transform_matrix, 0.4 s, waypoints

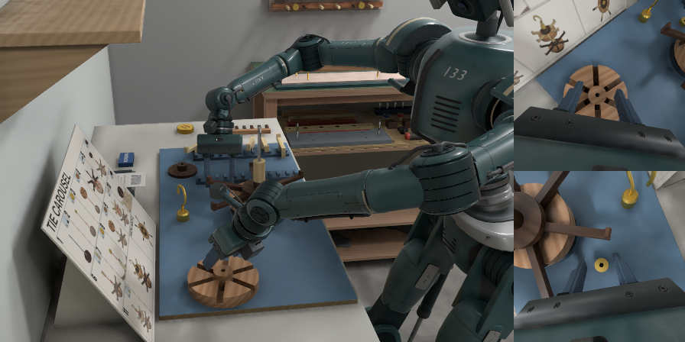R 522 -272 51, 11 45 -88, 97 -25 0, 48. L 584 90 81, 30 -51 -81, -87 -49 -1, 58. Base. Camera 759 1068 756, -22 -87 -44, -97 24 1
right matrix: 0.218 0.969 0.114 0.522 0.856 -0.246 0.455 -0.272 0.469 -0.002 -0.883 0.051; gripper: 0.048
left matrix: 0.393 -0.869 0.299 0.584 -0.706 -0.494 -0.508 0.090 0.589 -0.011 -0.808 0.081; gripper: 0.058
base: 0.000 0.000 0.000

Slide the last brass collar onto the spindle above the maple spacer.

right matrix: 0.218 0.969 0.113 0.522 0.856 -0.246 0.455 -0.273 0.469 -0.003 -0.883 0.029
left matrix: 0.393 -0.869 0.299 0.585 -0.706 -0.494 -0.507 0.090 0.589 -0.012 -0.808 0.081
